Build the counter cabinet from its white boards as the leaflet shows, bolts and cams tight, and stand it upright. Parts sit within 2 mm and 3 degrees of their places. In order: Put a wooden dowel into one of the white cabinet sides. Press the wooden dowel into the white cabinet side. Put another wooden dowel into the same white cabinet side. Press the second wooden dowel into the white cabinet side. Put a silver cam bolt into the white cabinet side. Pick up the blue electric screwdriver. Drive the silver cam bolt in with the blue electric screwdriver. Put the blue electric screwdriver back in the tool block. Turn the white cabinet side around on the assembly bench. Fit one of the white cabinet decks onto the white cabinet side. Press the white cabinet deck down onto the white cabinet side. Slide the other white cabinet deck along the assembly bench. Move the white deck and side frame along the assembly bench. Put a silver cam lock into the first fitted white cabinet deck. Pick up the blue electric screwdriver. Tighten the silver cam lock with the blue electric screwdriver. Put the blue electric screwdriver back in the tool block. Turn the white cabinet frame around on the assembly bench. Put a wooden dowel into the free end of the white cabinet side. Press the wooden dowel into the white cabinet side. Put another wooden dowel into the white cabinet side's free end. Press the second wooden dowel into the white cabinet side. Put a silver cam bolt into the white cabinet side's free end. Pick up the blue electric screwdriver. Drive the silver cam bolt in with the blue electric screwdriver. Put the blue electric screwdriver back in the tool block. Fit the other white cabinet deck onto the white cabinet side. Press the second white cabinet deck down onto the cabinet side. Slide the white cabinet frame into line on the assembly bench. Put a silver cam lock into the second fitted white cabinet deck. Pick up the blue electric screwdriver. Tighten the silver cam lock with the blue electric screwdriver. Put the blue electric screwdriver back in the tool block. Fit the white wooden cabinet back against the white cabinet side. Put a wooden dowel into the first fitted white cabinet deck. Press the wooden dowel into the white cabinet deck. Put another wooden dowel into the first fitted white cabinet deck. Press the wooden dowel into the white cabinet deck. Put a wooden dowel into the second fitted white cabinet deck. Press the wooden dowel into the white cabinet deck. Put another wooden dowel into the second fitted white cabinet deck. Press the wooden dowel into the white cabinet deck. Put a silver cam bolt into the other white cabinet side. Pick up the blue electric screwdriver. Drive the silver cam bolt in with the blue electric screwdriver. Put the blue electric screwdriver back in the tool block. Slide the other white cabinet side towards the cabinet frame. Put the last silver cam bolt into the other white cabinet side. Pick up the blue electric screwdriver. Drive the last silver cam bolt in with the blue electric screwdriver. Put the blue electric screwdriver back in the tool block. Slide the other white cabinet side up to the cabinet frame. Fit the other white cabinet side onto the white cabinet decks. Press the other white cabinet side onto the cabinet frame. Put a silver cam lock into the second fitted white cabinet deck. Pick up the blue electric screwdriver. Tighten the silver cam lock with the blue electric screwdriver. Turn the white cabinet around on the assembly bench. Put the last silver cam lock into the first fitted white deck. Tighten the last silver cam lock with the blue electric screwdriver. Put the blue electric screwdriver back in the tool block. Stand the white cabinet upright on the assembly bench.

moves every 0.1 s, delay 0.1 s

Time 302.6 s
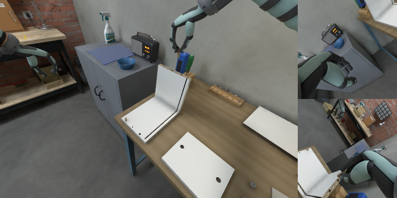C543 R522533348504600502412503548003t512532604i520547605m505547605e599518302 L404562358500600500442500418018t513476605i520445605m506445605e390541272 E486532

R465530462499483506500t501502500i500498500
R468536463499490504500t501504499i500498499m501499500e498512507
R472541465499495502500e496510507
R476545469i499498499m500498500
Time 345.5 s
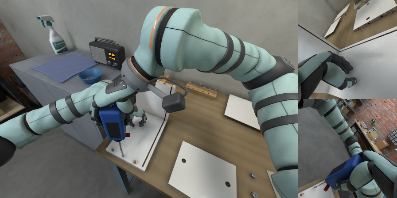C543 R483554296495600500400495493037t513513604i518562605m503562605e575533319 L492602328500600500403500476018t512476604i520446605m506445605e410569284 E486532

Lt501499501i500499501
Lm500499501
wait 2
R501498500
R501499500 Lt502499500
R501500500
R501500500 Li501498500
R501500500
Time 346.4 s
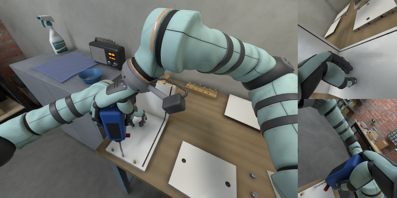C543 R483554296495600500400495493037t513513604i518562605m503562605e575533319 L492602328500600500403500476018t512476604i520446605m505445605e410569284 E486532

R500500500
R500501500 Li500498501
R500501500
R501501500
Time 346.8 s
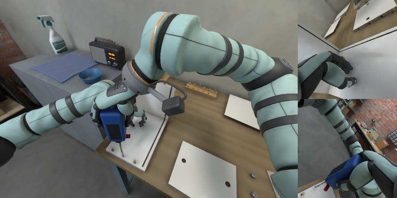C543 R483555296495600500400495493037t513513604i518562605m503562605e575534319 L492602328500600500403500477018t512476604i520446605m505445605e410569284 E486532

R501502500
R500504501
R500506501
R501507501
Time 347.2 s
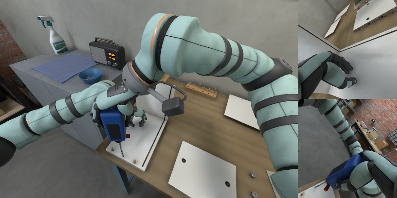C543 R483556296495600500400495493037t513513604i518562605m503562605e575534319 L492602329500600500403500477018t512476604i520446605m505445605e410569285 E486532

R501507501
R500507501 Lt503499501m500499500
R500508501t502520497m500491498
hold
